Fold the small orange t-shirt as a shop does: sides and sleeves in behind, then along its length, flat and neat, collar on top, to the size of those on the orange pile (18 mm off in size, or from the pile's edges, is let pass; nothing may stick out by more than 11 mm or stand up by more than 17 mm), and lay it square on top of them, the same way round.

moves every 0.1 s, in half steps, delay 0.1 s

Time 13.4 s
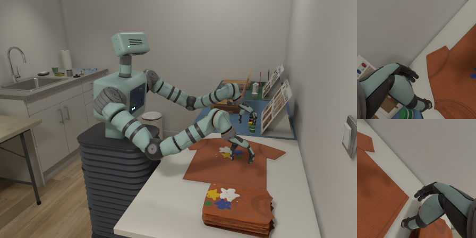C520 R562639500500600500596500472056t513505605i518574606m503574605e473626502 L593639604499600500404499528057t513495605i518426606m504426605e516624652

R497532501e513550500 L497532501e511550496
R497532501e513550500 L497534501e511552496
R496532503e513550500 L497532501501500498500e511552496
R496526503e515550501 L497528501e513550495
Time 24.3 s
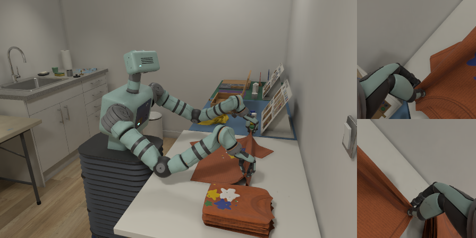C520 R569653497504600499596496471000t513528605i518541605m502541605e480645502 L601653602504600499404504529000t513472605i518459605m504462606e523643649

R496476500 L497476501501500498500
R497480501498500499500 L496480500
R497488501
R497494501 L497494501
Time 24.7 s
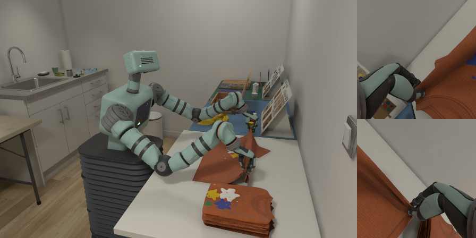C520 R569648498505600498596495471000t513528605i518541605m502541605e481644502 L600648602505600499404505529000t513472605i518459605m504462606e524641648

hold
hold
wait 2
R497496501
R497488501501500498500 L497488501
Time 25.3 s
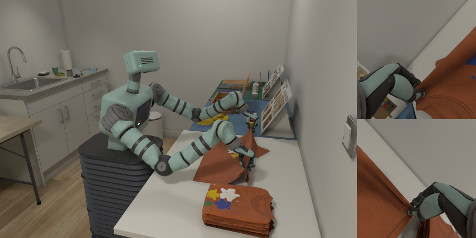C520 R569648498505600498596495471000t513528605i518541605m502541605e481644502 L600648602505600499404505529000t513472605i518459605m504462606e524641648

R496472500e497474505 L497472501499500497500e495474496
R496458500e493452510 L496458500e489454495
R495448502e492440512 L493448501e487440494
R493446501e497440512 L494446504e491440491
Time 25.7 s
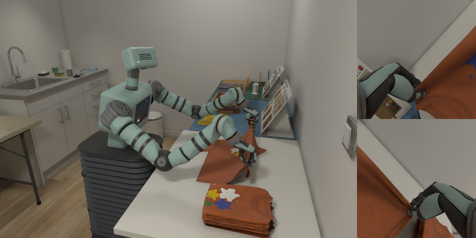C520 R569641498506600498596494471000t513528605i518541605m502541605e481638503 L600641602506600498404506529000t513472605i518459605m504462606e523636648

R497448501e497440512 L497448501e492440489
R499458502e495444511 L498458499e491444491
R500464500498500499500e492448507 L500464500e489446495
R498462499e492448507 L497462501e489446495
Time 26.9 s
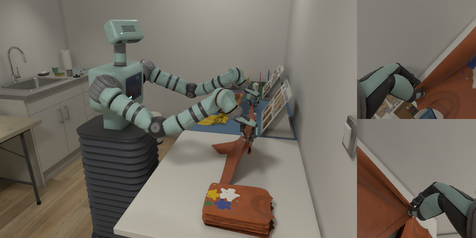C520 R569614498506600498596494471000t513528605i518541605m502541605e476603509 L600614602506600498404506529000t513472605i518459605m504462606e516600644

R497478501e498456510 L497478501e493456490
Re501478507 L497492501499500502500e497476492
R498498499
hold
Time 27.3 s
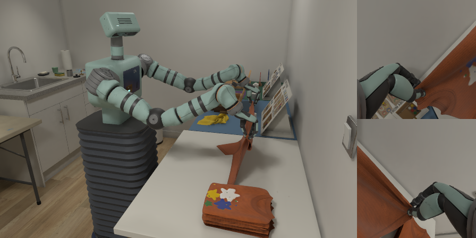C520 R569610498505600498596494471000t513528605i518541605m502541605e475594511 L600610602505600498404505529000t513472605i518459605m504462606e514592643

L500492500
hold
hold
hold
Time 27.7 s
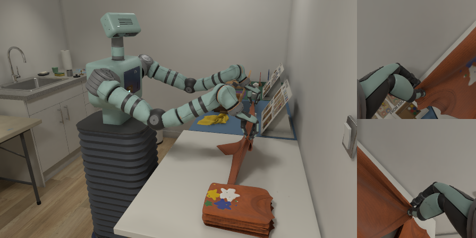C520 R569611497505600498596494471000t513528605i518541605m502541605e475595511 L601611602505600498404505529000t513472605i518459605m504462606e514592643

hold
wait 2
R497496501
hold
hold
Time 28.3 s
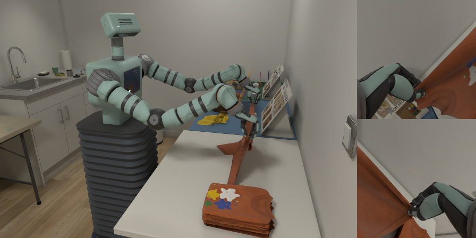C520 R569611497505600498596494471000t513528605i518541605m502541605e475595511 L601611602505600498404505529000t513472605i518459605m504462606e514592643

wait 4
R500486500499500497500 L500486500499500497500
R502476501498500495500 L500476500499500493500
R503472499498500495500 L503472499499500493500
R503472499497500492500 L503472499499500493500
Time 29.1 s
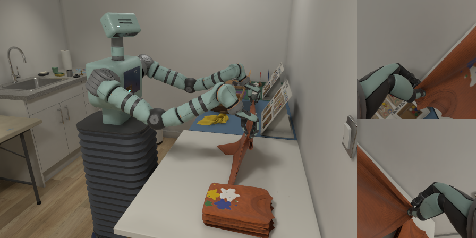C520 R570609497507600498595492471000t513529605i518541605m502541605e476594511 L601609602507600498404508529000t513472605i518459605m504462606e515592643

R504468497497500492500 L504470500497500492500
R504466497497500492500 L505466498495500491500
R505462498496500489500 L505462498496500489500
R507460499497500488500 L505460498499498488500
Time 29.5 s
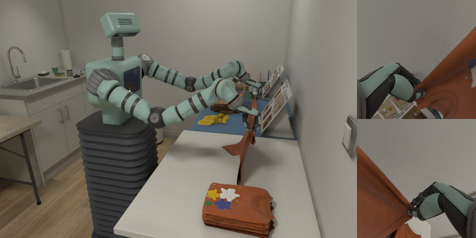C520 R571603497513599496595487471000t513529605i518541605m502541605e476593510 L603603601513599496405514528000t513472605i518459605m504462606e515590643

R507460499497500488500 L507458499497500488500
R508458497497498488500 L508456497495500487500
R508454497495498487500 L507456499497500488500
R508452497495500487500 L507454499497500488500
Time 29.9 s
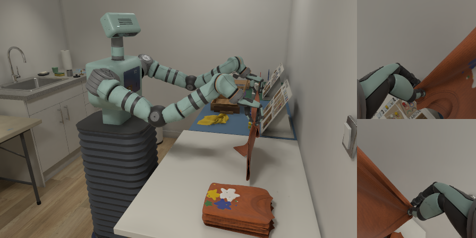C520 R574594496522597494593477472000t513529605i518541605m502541605e477590509 L606594601522597494407523528000t513472605i518459605m504462606e516588643

R508454497497500488500 L508454497495500487500
R508458497497500488500 L508456497495500487500
R508458497497500488500 L507458499497500488500
R507460499496500489500 L507460499496500489500
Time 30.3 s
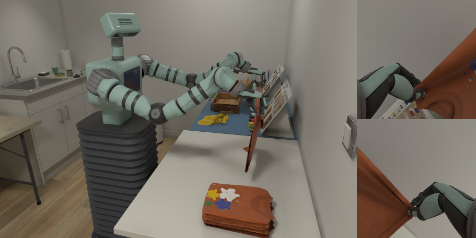C520 R577585495531595491591468473000t513529605i518541605m502541605e478587509 L608585600531595491409532527000t513472605i518459605m504462606e517585643

R505464498496500489500 L505462498496500489500
R505466498496500489500 L505466498498500490500
R505468498497500492500 L504470500498500490500
R503472499497500492500 L504470500497500492500
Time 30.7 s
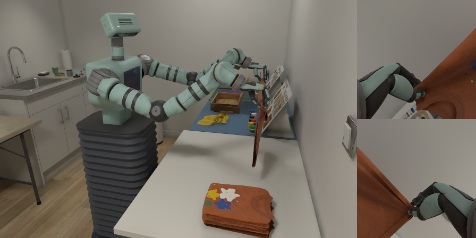C520 R579577494538592488588460474000t513529605i518541605m502541605e479585508 L611577599538592489412540526000t513472605i518459605m504462606e518583643

R503474499497500492500 L503472499497500492500
R503476499499500493500 L501476498
R498484499 L500486500499500497500
hold
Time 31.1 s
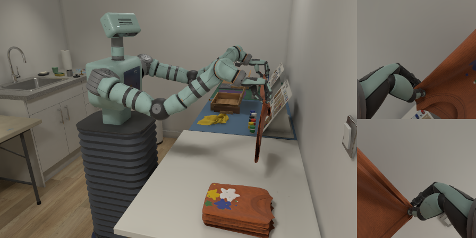C520 R581572494543589487586455475000t513529605i518541605m502541605e479583508 L612572599543589488414545525000t513472605i518459605m504462606e519581643

R497496501
hold
hold
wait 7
R485504504 L487504505
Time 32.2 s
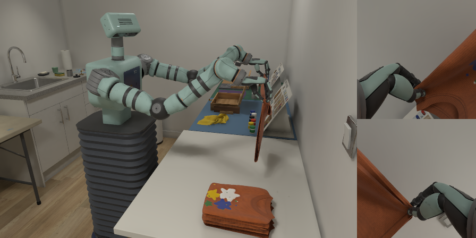C520 R581572494543589487585455475000t513529605i518541605m502541605e479582508 L613572599544589487415545525000t513472605i518459605m504462606e519580643

R475512506 L476512509
R472514507499500502500 L472514509
R472514509 L470514508501500503500
R472516509 L470516508
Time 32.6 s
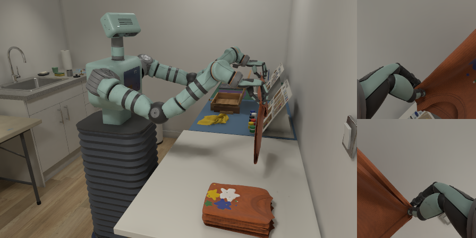C520 R577574495543589487586455475000t513529605i518541605m502541605e477587507 L609574600544589487415546525000t513472605i518459605m504462606e517586645

R470520508 L470520508
R467522509501500503500 L469522510
R466522511 L468524512499500502500
R466526511501500503500 L466526511501500503500
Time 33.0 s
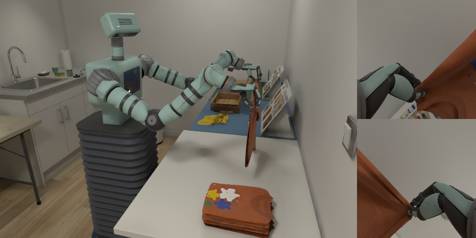C520 R571579497542590487586456475000t513529605i518541605m502541605e474595507 L603579602543590488414545526000t513472605i518459605m504462606e514593648

R464528512 L464528512501500503500
R462530511501500503500 L462532511501500503500
R460534510 L460534510501500503500
R459538512501500503500 L459536512501500503500
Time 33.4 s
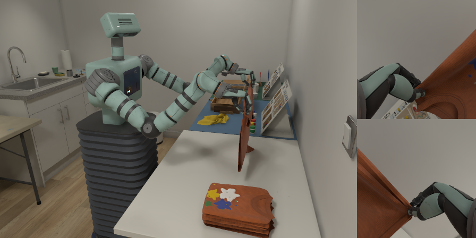C520 R563586499541590487587457474000t513529605i518541605m502541605e469603508 L595586604541590488413543526000t513472605i518459605m504462606e510602650

R459538512501500503500 L458538514501500503500
R459538512501500503500 L458538514500500504500
R456540513500500504500 L456540513
R456540513 L456540513501500503500
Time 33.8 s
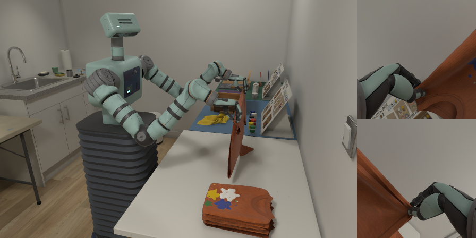C520 R555595501539591488587459474000t513529605i518541605m502541605e461613509 L586595607539591488413541526000t513472605i518459605m504462606e503611654

R456540513501500503500 L456540513501500503500e467532522
R456540513501500503500 L457540511501500503500
R457538511501500503500e460528501 L459538512503500504500
R460536510501500503500 L459536512
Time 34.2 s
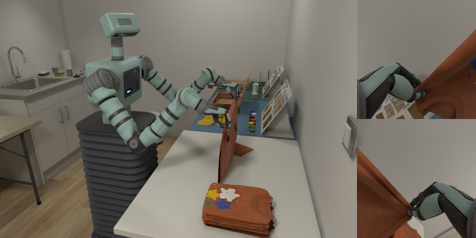C520 R545605504538592488588461474000t513529605i518541605m502541605e452621511 L577605609538592489412540526000t513472605i518459605m504462606e495619658

R460534510501500503500 L461534513501500503500
R462534511501500503500 L464534512500500504500
R464532510501500503500 L464532510
R467528509501500503500 L466530511
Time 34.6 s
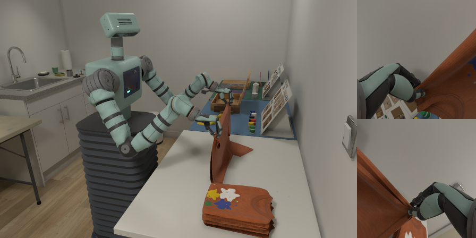C520 R536614506536593489589462474000t513529605i518541605m502541605e442627512 L568614611536593490411537526000t513472605i518459605m504462606e487625661

R469526510501500503500 L469526510501500503500
R472526509501500503500 L472524509
R472524507 L472524507
R474522508501500503500 L474522508
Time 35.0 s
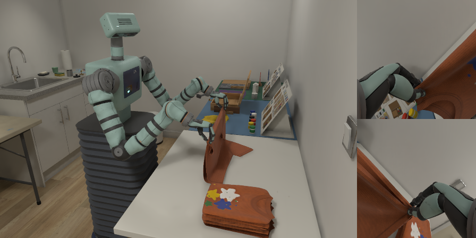C520 R530620508534593489589464473000t513529605i518541605m502541605e435631514 L561620613535593490410536526000t513472605i518459605m504462606e479629664

R477518507 L476520509501502503500
R478518505 L477518507
R478518505 L480516506
R487508505 L487510505
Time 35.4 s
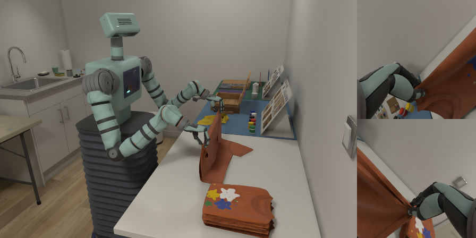C520 R525625509533594490590465473000t513529605i518541605m502541605e428634515 L557625615534594490410535527000t513472605i518459605m504462606e474632667

R495500502
R498498499499500502500
hold
L498496499
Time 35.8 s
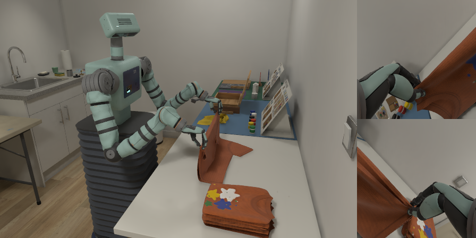C520 R523627510533594490590466473000t513529605i518541605m502541605e426634515 L555627615533594490410535527000t513472605i518459605m504462606e472632668

hold
R497496501
hold
hold
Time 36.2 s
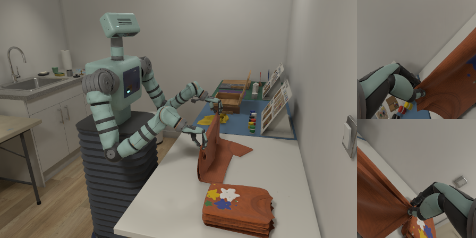C520 R523627510533594489590466473000t513529605i518541605m502541605e426634516 L555627615533594490410535527000t513472605i518459605m504462606e472632668

hold
hold
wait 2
R490504502 L489504504
R482510505502500501500 L482510505501498503500
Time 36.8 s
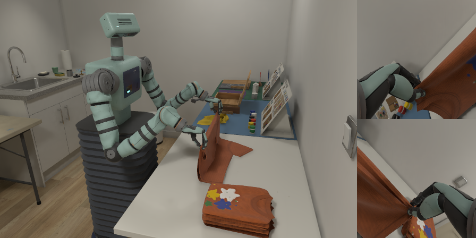C520 R523627510533594489590466473000t513529605i518541605m502541605e426634516 L555627615533594490410535527000t513472605i518459605m504462606e472632668

R479514508 L480512506
R479514508 L478514505
R477516507 L477516507
R477518507501500503500 L477518507501500503500
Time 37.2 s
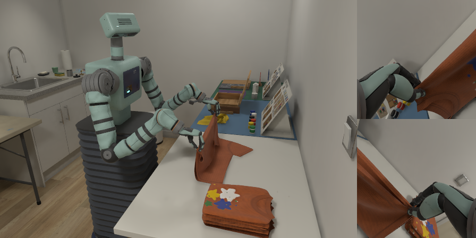C520 R519630511532594490590466473000t513529605i518541605m502541605e422635517 L551630616532594491410534526000t513472605i518459605m504462606e467634669

R474520508 L474520508
R472522507501500503500 L472524509501500503500
R470524508 L469524510501500503500
R467526509501500503500 L467524509501500503500
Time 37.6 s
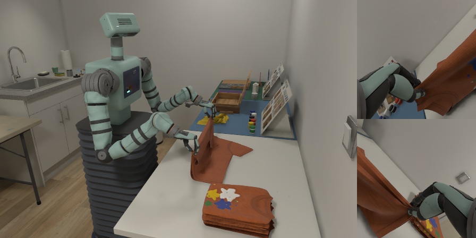C520 R514636513531595491591468473000t513529605i518541605m502541605e415637518 L545636618531595491409532527000t513472605i518459605m504462606e461635671

R466528511 L467526509501500503500
R466530511501498503500e456500499 L466528511500500504500
R464530510503500504500e456498499 L464530510
R464530510503500504500 L464532510501500503500
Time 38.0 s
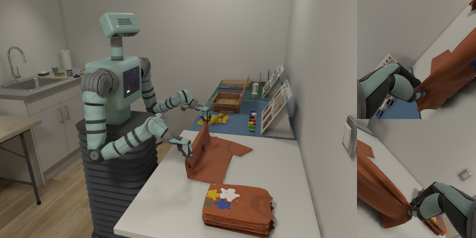C520 R507642515529595491591470473000t513529605i518541605m502541605e405637519 L538642620528596492408530527000t513472605i518459605m504462606e453636674

R464530510 L464530510501500503500e464496521
R464530510501500503500 L464530510501500503500
R466528511 L466528511501500503500
R469528510501500503500 L469526510501500503500
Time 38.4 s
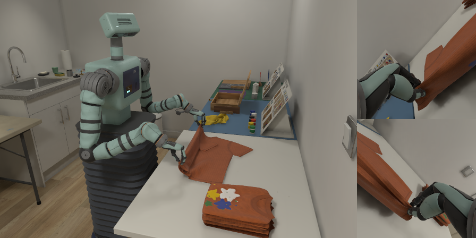C520 R499650517527596493592472472000t513529605i518541605m502541605e396636520 L530650622527596492408528527000t513472605i518459605m504462606e444635678

R470526508 L470524508501500503500
R471522506501500503500 L472522509501500503500
R472520507 L472520507
R474518508 L474518508
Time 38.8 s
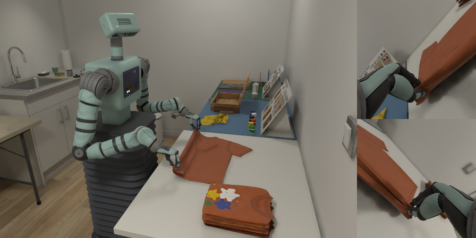C520 R492656519525596493592474472000t513529605i518541605m502541605e388635522 L524656624525597493407526527000t513472605i518459605m504462606e437634681

R477514507 L477516507
R479512508 L478514505
R479514508 L480512506
R482512505 L481508507
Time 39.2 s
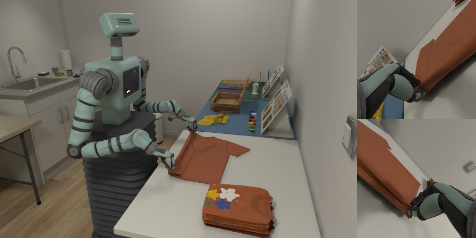C520 R487660520525597493593474472000t513529605i518541605m502541605e382633524 L518660625525597493407526527000t513472605i518459605m504462606e431633682

R488506503 L488504503
hold
hold
hold
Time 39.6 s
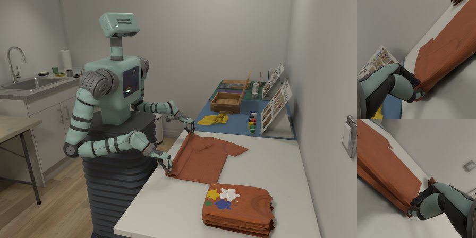C520 R484662521525597493593474472000t513529605i518541605m502541605e379632525 L516662626525597493407526527000t513472605i518459605m504462606e428632683

hold
hold
R503498499 L502498501
hold
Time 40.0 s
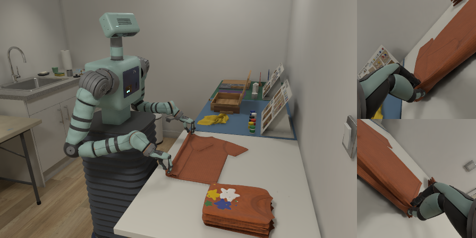C520 R485662521525597493593474472000t513529605i518541605m502541605e379632525 L516662626525597493407526527000t513472605i518459605m504462606e428632683

hold
hold
Rt503528487i497482490m502494496 L500498500t503472488i498516492m501507495
Rt501511495i500499498m502504499 Lt501488495i500499499m500494499
Rt500492500i500516501m500518501 Lt500506500i500483501m500479501
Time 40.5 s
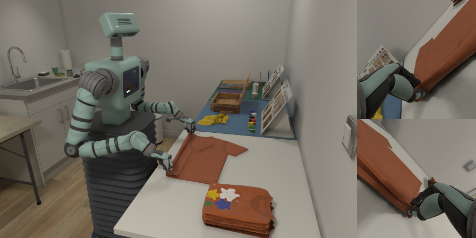C520 R485662521525597493593474472000t513529605i518542605m502541605e379633525 L516662626525597493407526527000t513472605i518459605m502462605e428632683

Rt499484500i500519500m501518501 Lt500514500i500480500m501477500
Rt499482500i498518499m501515500 Lt500519501i499482500m501482500
Rt500489500i499512499m501510500 Lt500511500i500489499m501490499
Rt500496500i500505500 Lt500504500
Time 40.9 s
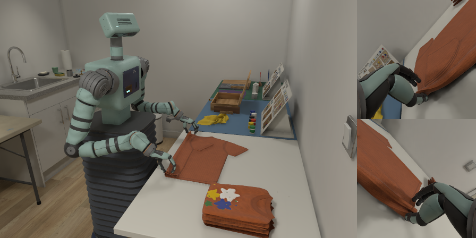C520 R485662521525597493593474472033t512515604i518561605m503560605e379633525 L516662626525597493407526527033t513484604i517439606m503438605e428632683

Li500498500m500499500
Rt500501500m500501500
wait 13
R496490500 L497490501
R493480501499500502500 L494482504
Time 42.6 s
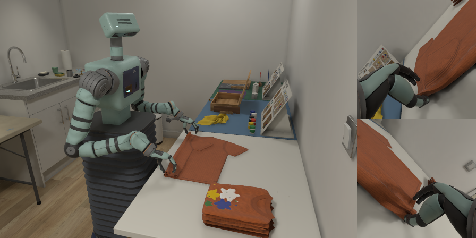C520 R485662521525597493593474472038t513514604i518564605m503565605e379633525 L516662626525597493407526527038t513486604i518435605m504436605e428632683

R492476503 L492478503501502503500
R492472503499500502500 L494474504
R496470500500500504500 L498468504500500504500
R501466498502500505500 L500466500502500505500
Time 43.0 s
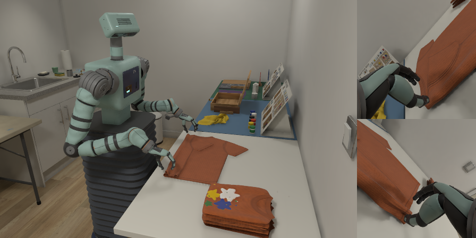C520 R483657521524597493593475472038t513514604i518564605m503565605e379632525 L515657626524597493407525528038t513486604i518435605m504436605e428632684

R505464498502500505500 L504464497502500505500e522506495
R507464499502500505500 L508464497502500505500
R507468499502500505500 L510468498502500505500
R510470498500500504500 L508472497
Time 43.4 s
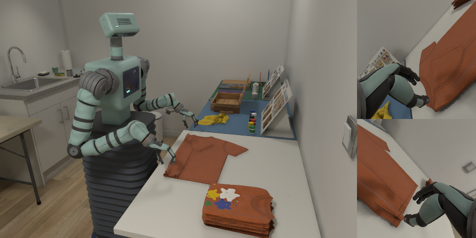C520 R484650521520598494594479472038t513514604i518564605m503565605e383634525 L515650626519598494406520528038t513486604i518435605m504436605e432633683

R511474496500500504500e529508494 L508474497501500503500
R508478497e526506492 L508478497501500503500
R505486498 L505486498
hold
